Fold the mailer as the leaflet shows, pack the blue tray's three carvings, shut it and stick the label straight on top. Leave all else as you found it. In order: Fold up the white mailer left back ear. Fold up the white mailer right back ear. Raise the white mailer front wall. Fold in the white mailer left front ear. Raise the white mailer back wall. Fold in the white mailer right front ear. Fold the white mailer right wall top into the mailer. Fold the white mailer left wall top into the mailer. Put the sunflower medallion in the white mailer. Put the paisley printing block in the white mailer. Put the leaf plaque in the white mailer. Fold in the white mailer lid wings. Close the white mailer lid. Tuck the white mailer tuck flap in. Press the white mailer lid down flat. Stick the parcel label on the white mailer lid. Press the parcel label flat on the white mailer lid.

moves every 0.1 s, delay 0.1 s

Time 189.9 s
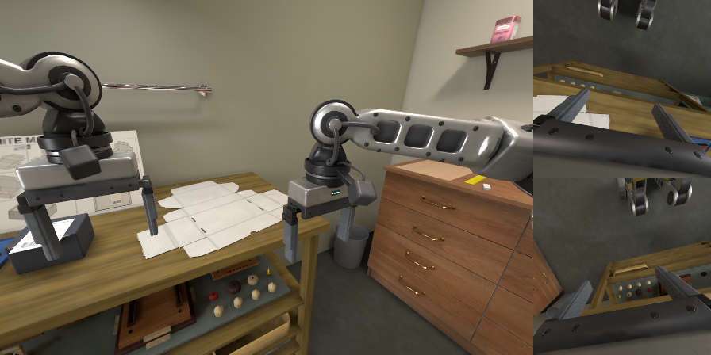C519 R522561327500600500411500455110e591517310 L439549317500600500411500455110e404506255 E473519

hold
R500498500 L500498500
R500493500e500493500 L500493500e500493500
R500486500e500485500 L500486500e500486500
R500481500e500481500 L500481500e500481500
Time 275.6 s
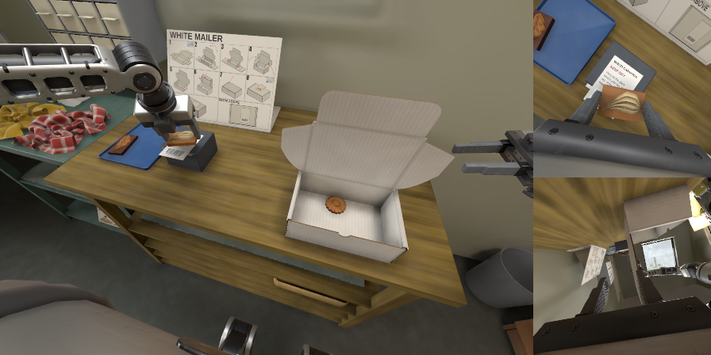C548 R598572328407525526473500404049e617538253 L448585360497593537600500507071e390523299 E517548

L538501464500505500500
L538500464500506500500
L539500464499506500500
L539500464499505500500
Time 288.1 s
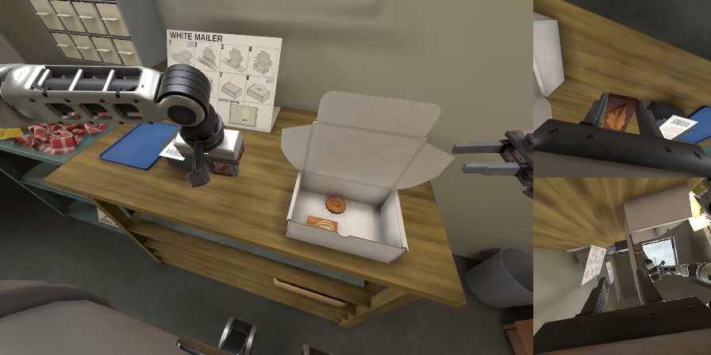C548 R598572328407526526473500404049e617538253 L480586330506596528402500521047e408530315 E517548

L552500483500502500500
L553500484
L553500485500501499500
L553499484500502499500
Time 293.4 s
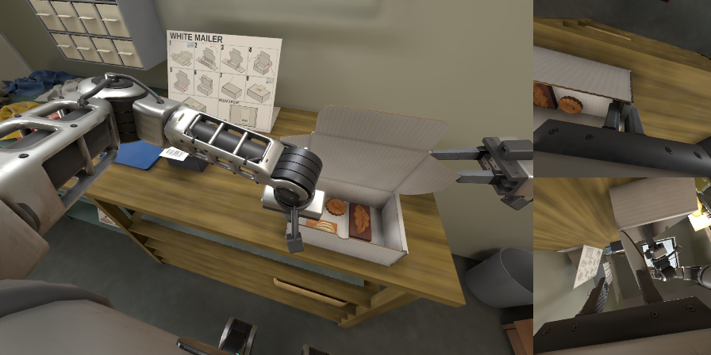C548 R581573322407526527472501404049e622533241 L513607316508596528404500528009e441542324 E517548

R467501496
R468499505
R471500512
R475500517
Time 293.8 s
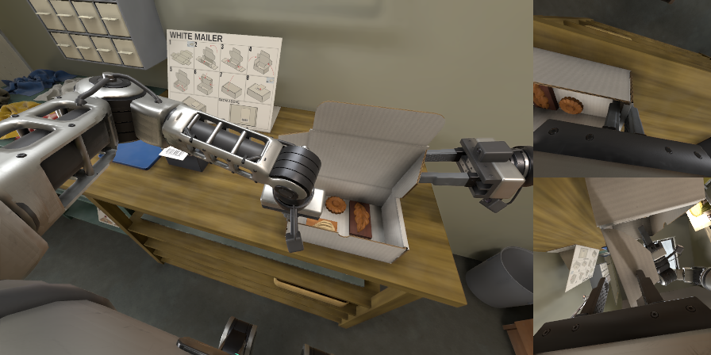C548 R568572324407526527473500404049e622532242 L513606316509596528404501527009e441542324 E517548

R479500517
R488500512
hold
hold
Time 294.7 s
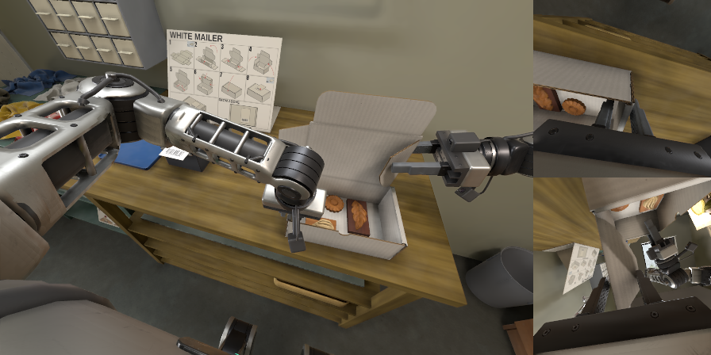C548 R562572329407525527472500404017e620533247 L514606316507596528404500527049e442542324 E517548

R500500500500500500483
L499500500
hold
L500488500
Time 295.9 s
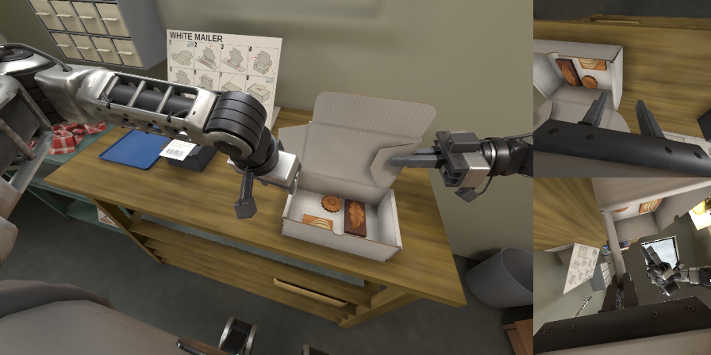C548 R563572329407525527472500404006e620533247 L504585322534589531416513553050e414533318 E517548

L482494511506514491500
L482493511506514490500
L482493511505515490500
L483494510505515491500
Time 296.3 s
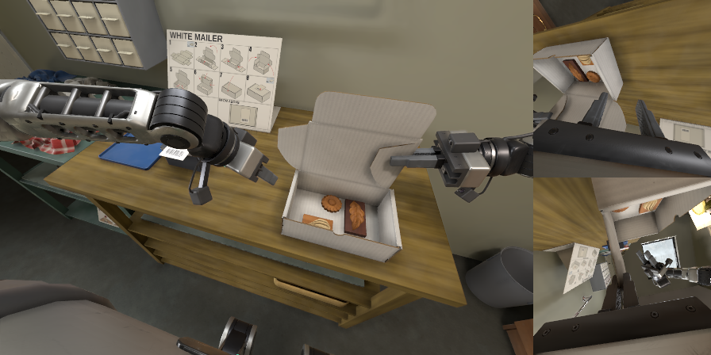C548 R563572329407525527472500404006e620533247 L496582327553579529433519571050e395533304 E517548

L483494510505514491500
L485494511505514490500
L489493513506515490500
L495494515506515490500
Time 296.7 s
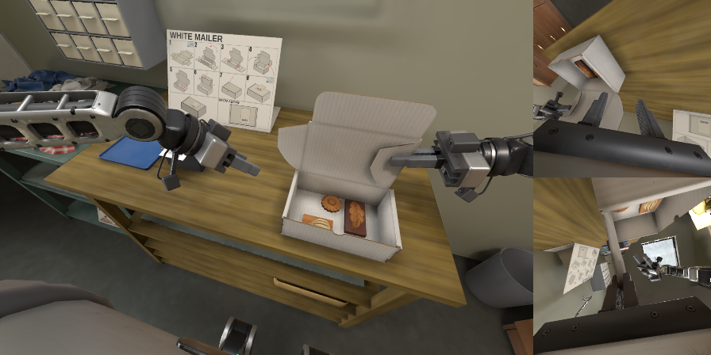C548 R563572329407525527472500404006e620533247 L489579332570568521453522586050e385533293 E517548

L501494516506514490500
L506495517506514491500
L510496518506515491500
L513495519506515490500
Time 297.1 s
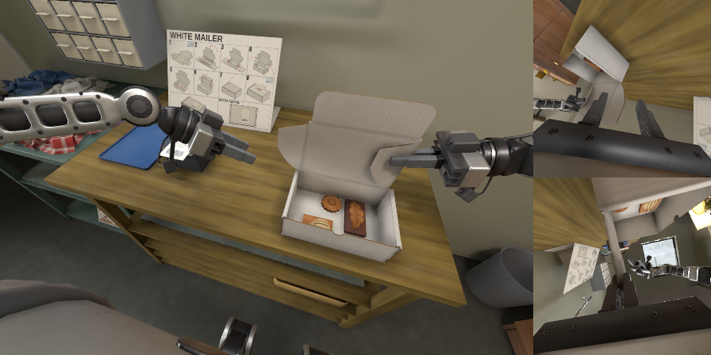C548 R563572329407525527472500404006e620533247 L491577340583556510476519595050e386536295 E517548

L513495519506515490500
L513495518506515490500e519514519
L513495518506514490500e520512519
L513495519506514490500
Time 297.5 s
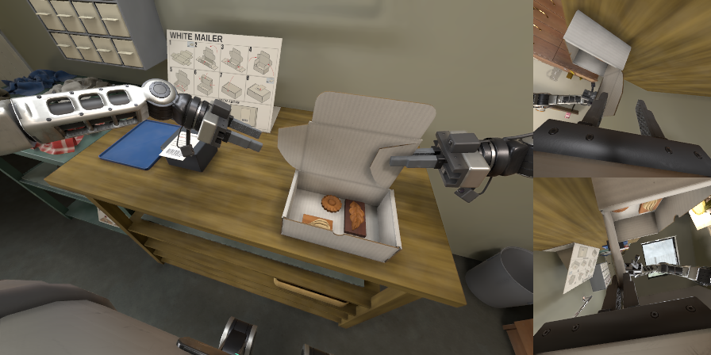C548 R562572329407525527472500404006e620533247 L497575349591542494500513599050e395542303 E517548

L513495519506514490500e528521519
L512496519506514490500e532524518
L511497519506514490500e537522518
L517497512504511493500e535518515
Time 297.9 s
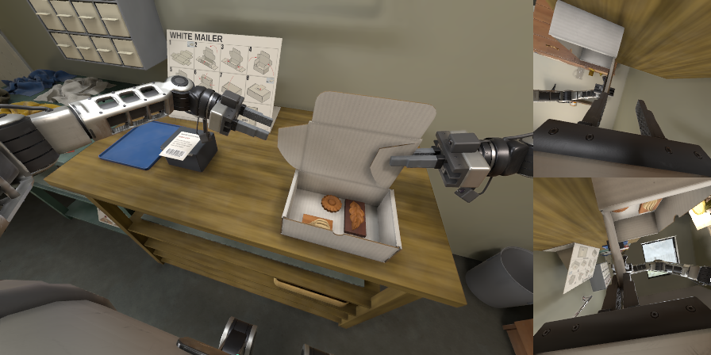C548 R563572329407525527472500404006e620533247 L503573357593528477524503597050e409551312 E517548

L528499499502505497500e525515508
L526500484
L511500469
L503500463
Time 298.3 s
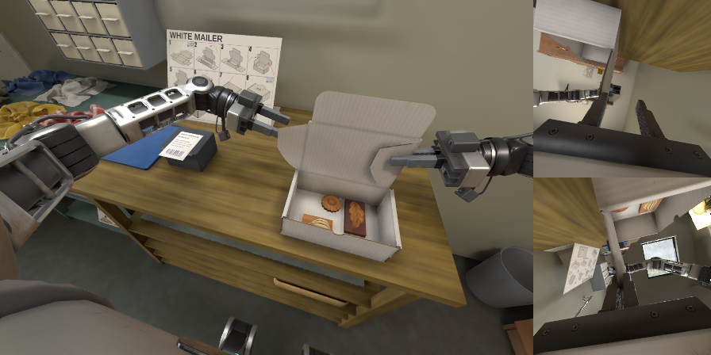C548 R562572328407525526473500404006e620533247 L511572351593526473528500596049e412556312 E517548

L508500465
L517500472
L523500478
L527500485e510501506
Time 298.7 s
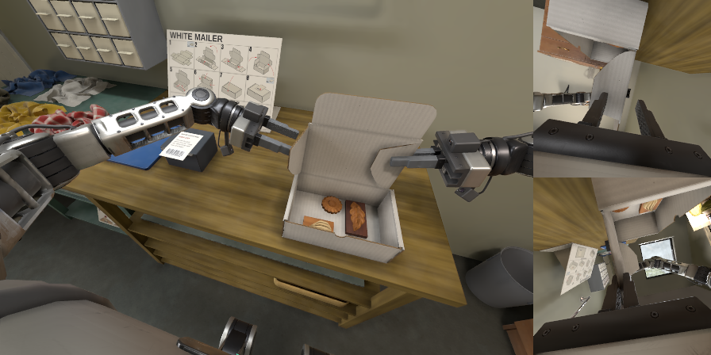C548 R562572328406525525475500403006e620533247 L518572338593526473528500596049e409557309 E517548

L529500492e517500510
L530500498
L529500504
L521500505
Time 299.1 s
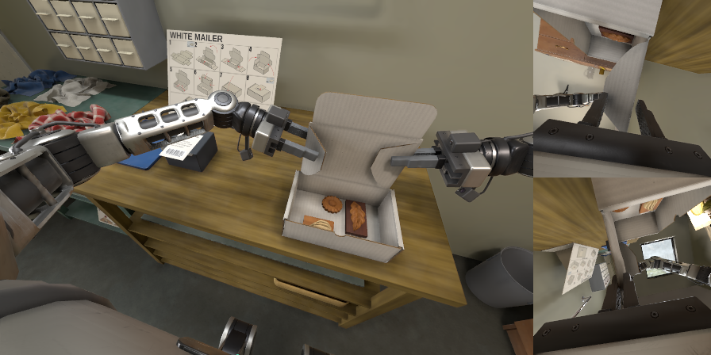C548 R563572329407525526473500404006e620533247 L530572337593526473528500596050e418558314 E517548

L509500504
L502500502
hold
hold
hold
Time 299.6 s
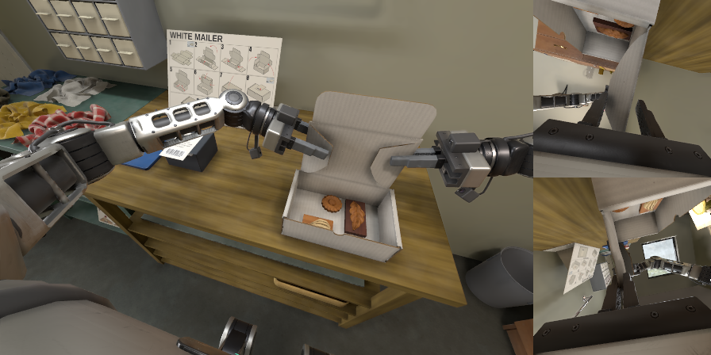C548 R563572329407525527472500404006e620533247 L532572338593526473528500596050e420558315 E517548

L500500500500499500460
L500500500500499500460
L500500500500500500460
L500500500
hold
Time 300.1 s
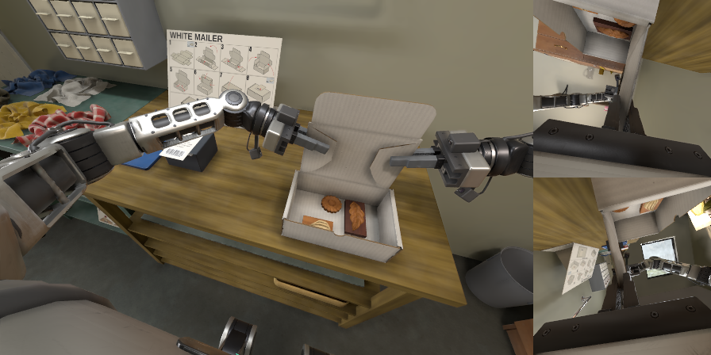C548 R562572329407525526473500404006e620533247 L532572337592526472529500596009e420558315 E517548

hold
hold
hold
R499500497504501498500 L499501498504498499500
R498501492511501497500 L497501493511498497500
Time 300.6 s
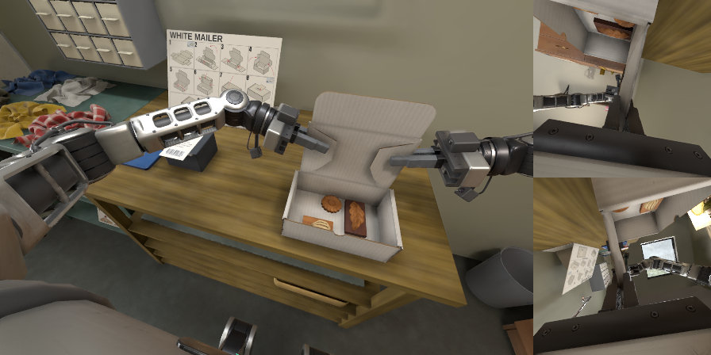C548 R562572328407526527473503404006e620533246 L532572337592526472530498596008e420558314 E517548

R497502487516501495500 L496502488516498495500
R496503486517501495500 L496503487517498495500
R497504487517501495500 L497504488517498495500e485503491
R497505487517501495500 L497505489518498495500e486503491
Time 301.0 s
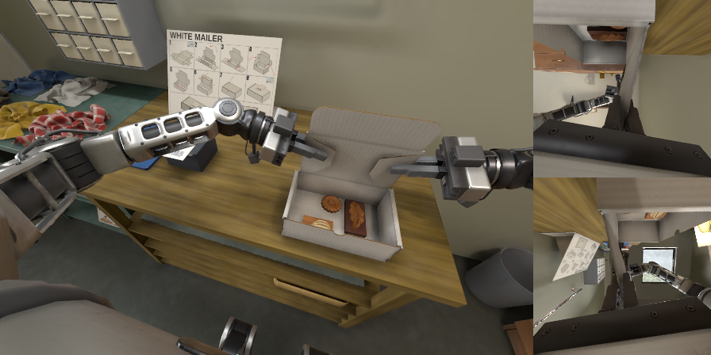C548 R561573322409525533474529408006e623535238 L531573331594525479528472592008e414560311 E517548

R497506487518500495500 L497506489518498494500e487506489
R496507487517500495500 L496507489518498494500
R496508488517500496500 L496508489517498495500
R497509488517500496500 L497509490517498494500
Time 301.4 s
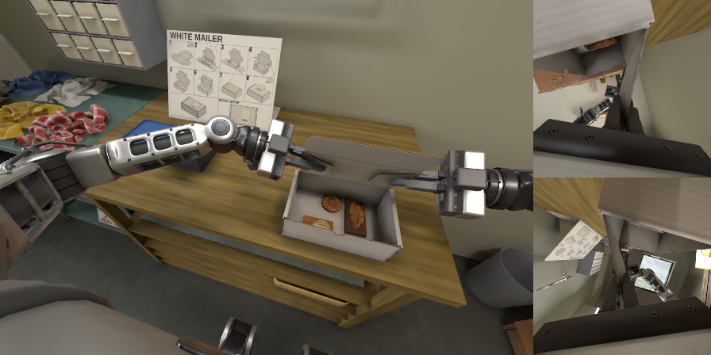C548 R559576317411522540478554419006e625538230 L529576325596523485525446580008e409564306 E517548

R497510489517501496500 L498510491517498494500
R497511489517500496500 L498510492517498494500
R497511490517500496500 L498511492517498494500
R497512491517500496500 L498511493517498494500
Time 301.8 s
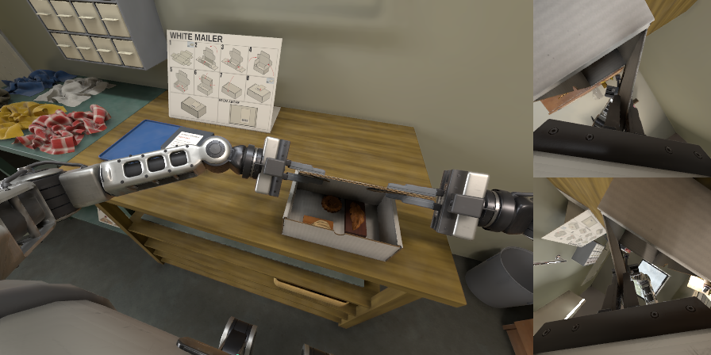C548 R558581313413518545483576437006e625542224 L528581321598518491520425563008e406570300 E517548

R498510493513500498500 L499509495512498495500
L500504498505498497500
hold
hold
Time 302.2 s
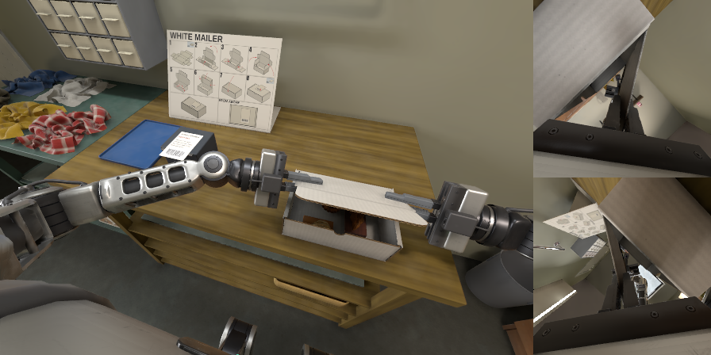C548 R557583311413516547486583447006e625544223 L527583319599516493517417553008e406573296 E517548

R505500496499500501516
R513499492
R529496485
R538493481
R526495486
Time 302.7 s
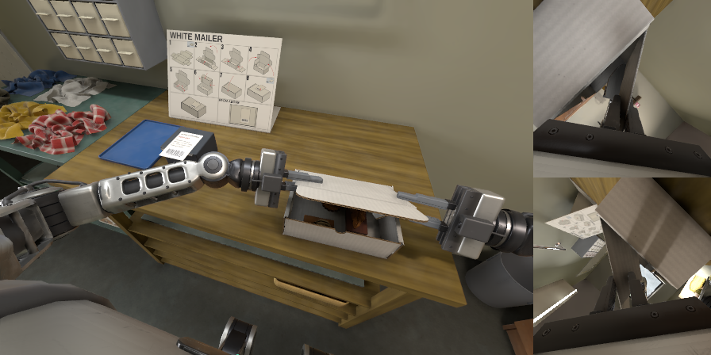C548 R566582306413516547485583446022e626540215 L527583320599515495515417554008e406573296 E517548

R508498496
L500500500
hold
R500500500
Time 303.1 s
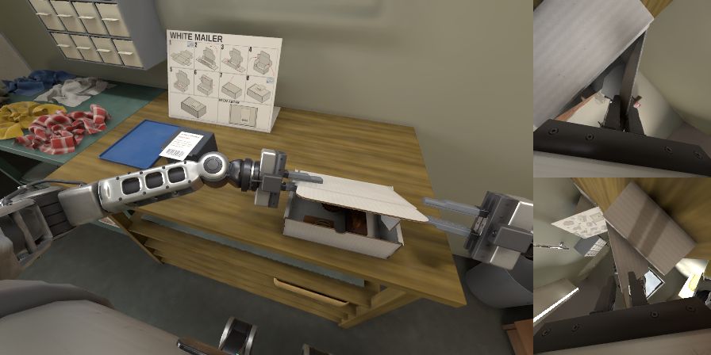C548 R570581304413515547485583446022e626540214 L527583320599515494516417554008e406573296 E517548

hold
hold
R501489502502497494478
R502477503503493487500
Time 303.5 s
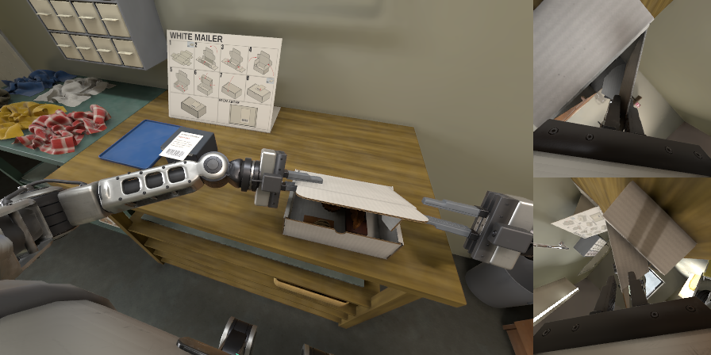C548 R570579304413518546489584447001e626539214 L527583320599515494516417554008e406573296 E517548

R499475503503492485500
R494480502503492485500
R488484501503492484500
R483487500503493484500
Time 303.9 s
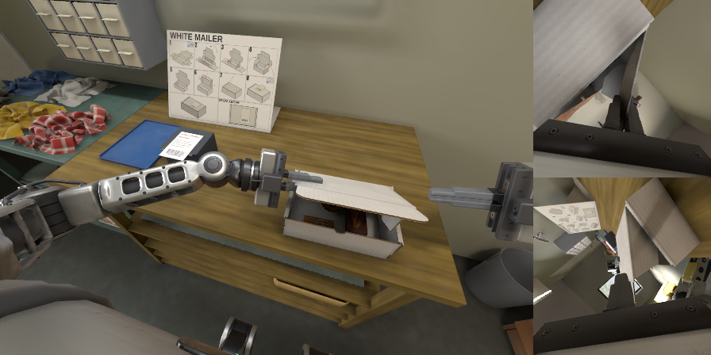C548 R568570305414537536516586451000e626535215 L527583320599515494516417554008e406573296 E517548

R478491499503493485500e501490511
R474494499503493485500
R472495499504492485500
R471496498503492485500
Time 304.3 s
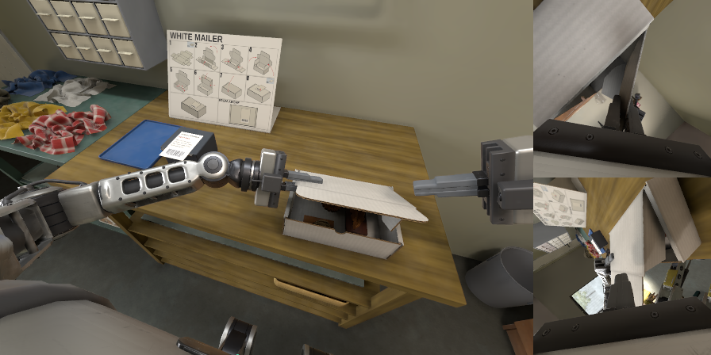C548 R557567304422555529541581458000e626531221 L527583320599515494516417554008e406573296 E517548

R471497498503493485500
R471497499503493485500
R471496499503492485500
R471496499503492485500
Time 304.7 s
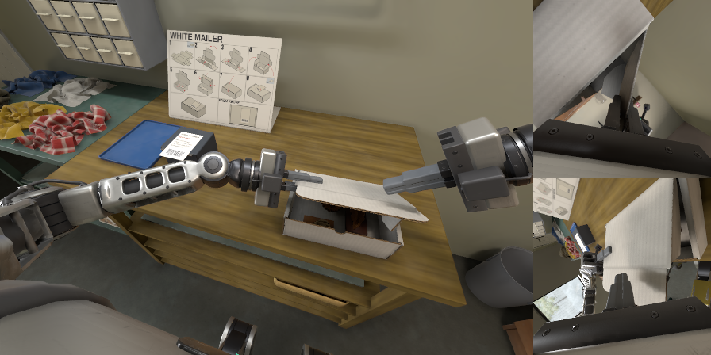C548 R544565304434571523564570468000e624526233 L527583320599515494516417554008e406573296 E517548

R471496499503493485500e487475534
R473499497503493486500e485475532
R480513488502496491500e492490517
R489528479501499497500
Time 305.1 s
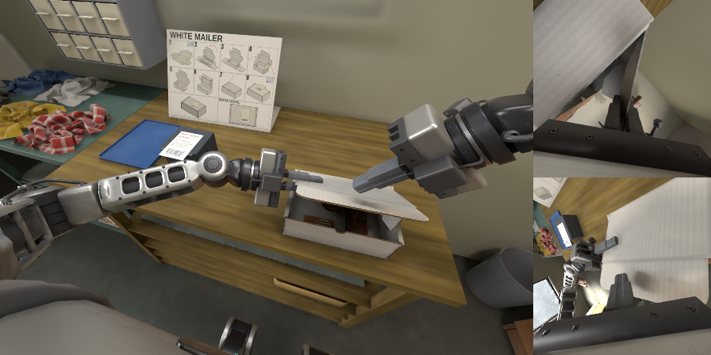C548 R533566301447582521579557477000e619517246 L527583320599515494516417554008e406573296 E517548

R496533482502501500500
R498532491502502500500
R500531500504504498500
R503530506506505497500
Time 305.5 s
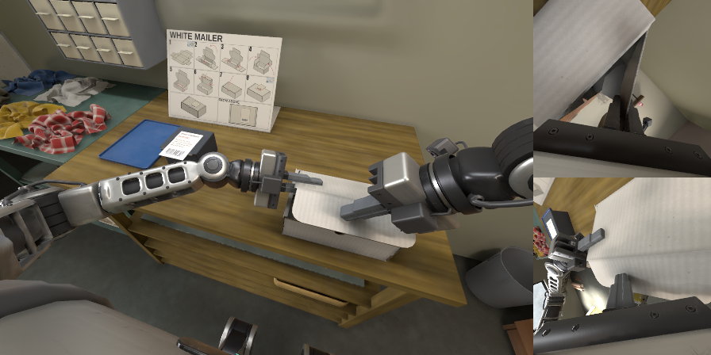C548 R531578298449581529579558478000e620522245 L527584319599516493517416551008e406574296 E517548

R505526512507507497500
R506523515508507497500 L500496501497499499500
R504521510505505498500 L500502497504500497500
R502521502 L499507494511501495500e501514486
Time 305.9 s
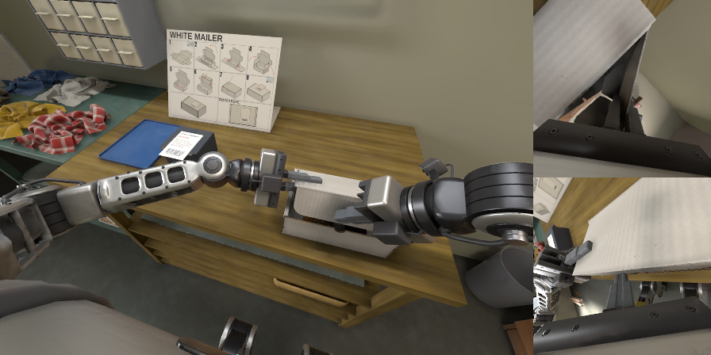C548 R533588302455579541579557477000e620527247 L527584320599515496515415550008e405574295 E517548

R500518499 L499511492515502495500
R499513496 L499511492514502495500
R499497492e502499497 L500507494509501496500
R499480490e504487493
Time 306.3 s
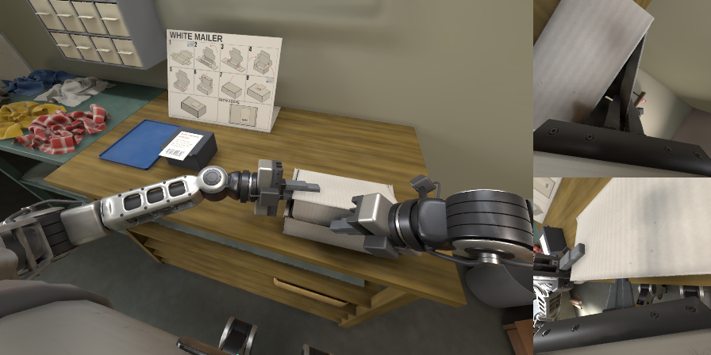C548 R532592300455579541579557477000e620530247 L526588318600510497510406534008e406581289 E517548

R501468501e502480495
R506465516500500500500e501478496
R511480522e499486498
R514498520
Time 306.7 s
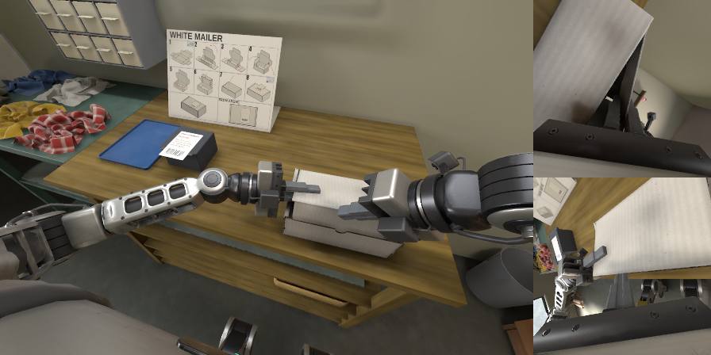C548 R534580304455579541579557477000e620522245 L527588317600509497510406533008e406581289 E517548

R510504511
R504502504
hold
L500500500
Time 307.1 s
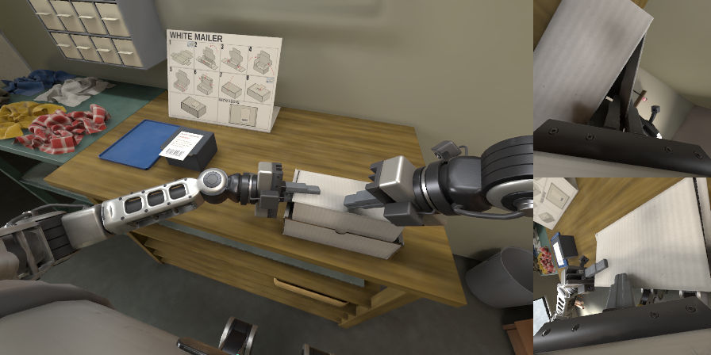C548 R537581307455579541579557477000e621523245 L527588317600509497510406533008e406581289 E517548

L499500500500500499514
L494497501
L487494502
R500501501 L470493502
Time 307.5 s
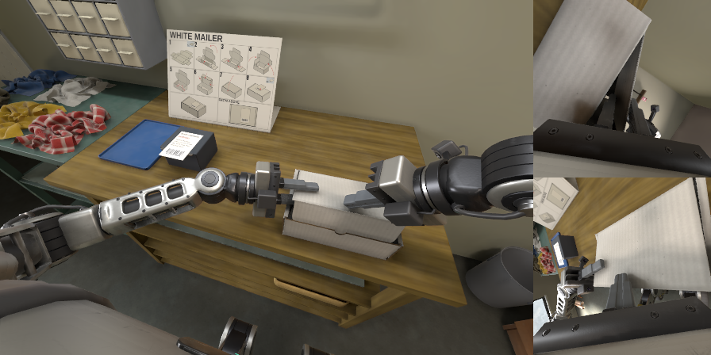C548 R537581307455579542579557477000e621523245 L524587318600509497509406533022e404580287 E517548

R500503501 L457494502
R499511498 L462494503502498500500
R498519494 L475494505504496499500
R498521493 L481493507506496499500e492501482
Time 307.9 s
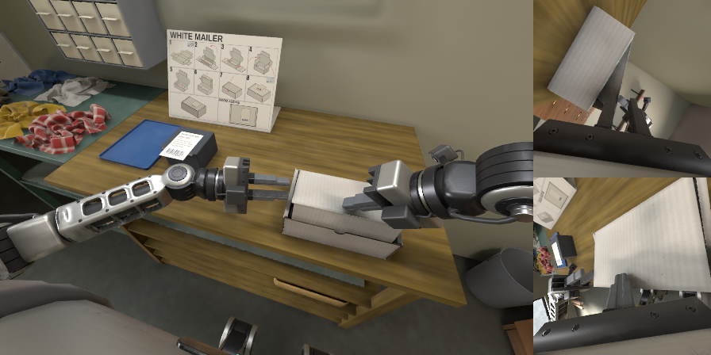C548 R537585306455579541579557477000e621525245 L508584319600509501508405530022e394576279 E517548

R499519494 L482494507506496499500e495505480
R499517496 L482494506505495499500e495504480
R499514497 L482493506506495499500e496504480
R500510498 L481493507506495499500e498505480
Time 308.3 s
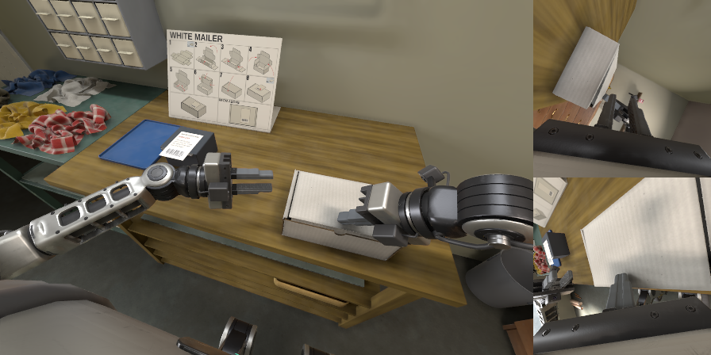C548 R536593304455579541579557477000e620530246 L500581322599507508505403522022e391577270 E517548

R501503500 L481493507505495499500e500507480
R507483503500500499500 L482494507505496499500e502508480
R517465506501501498500 L482494507506496499500e503508481
R532470511501501498500 L481493506506495499500e505509481
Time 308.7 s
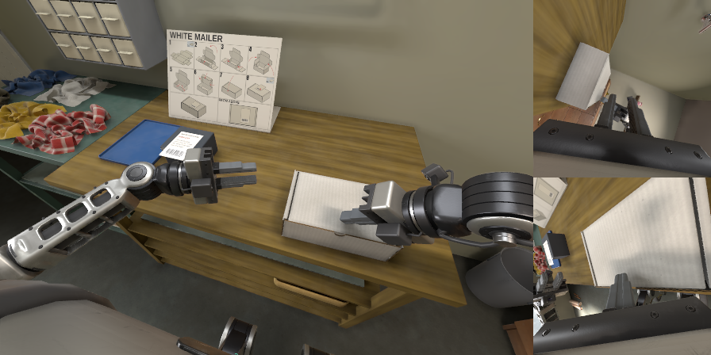C548 R540586305456579542579556477000e622526242 L491579326599505516502401514022e392580261 E517548

R544484516501501497500 L481493506505495499500e507510481
R550491518501501496500 L482493507505495499500e509511482
R551492518501501496500 L482494507506495500500e510510484
R551492518501501496500 L481493506506495500500e507507487
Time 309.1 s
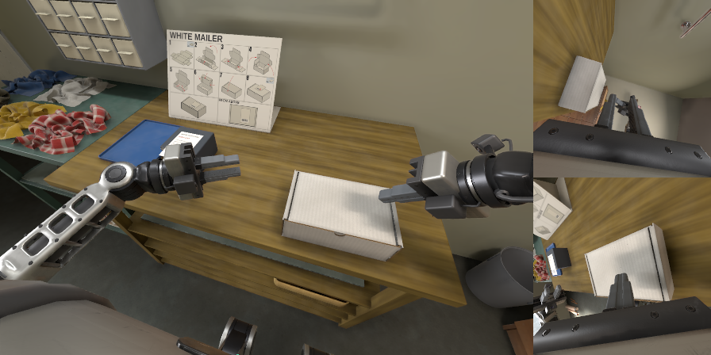C548 R561580312461581544582553476000e625523231 L483576329597502524501400505022e395585253 E517548

R548492517502501496500 L483494506505496499500e507507489
R529496510501501497500 L490496504503498499500e506506494
R509499503
L500500500
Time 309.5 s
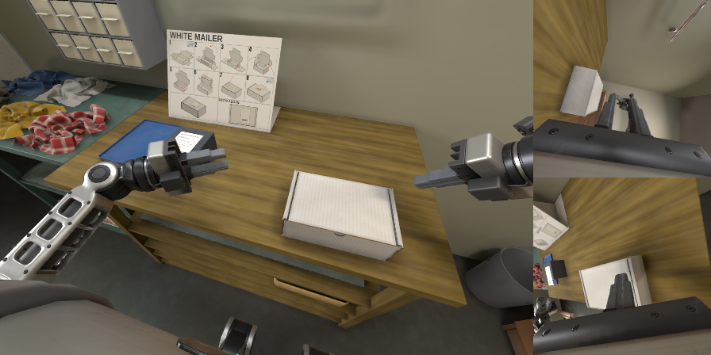C548 R574578317464582545583550476000e625524228 L478574330596500528500400500022e397587250 E517548

hold
L500500500
hold
R500500500 B496500505
B485500518
L499500499 B470499535
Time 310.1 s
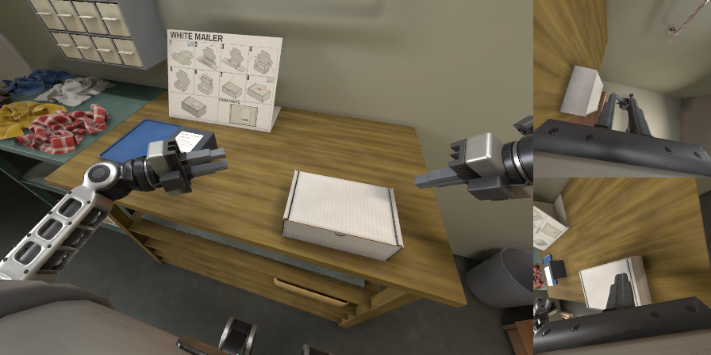C548 R574578317464582545583550476000e624523227 L478574330596500527500400500022e396587247 E517548

R498499499 B457498550
L498499498500499500500 B451498558
B451498558
B458498550
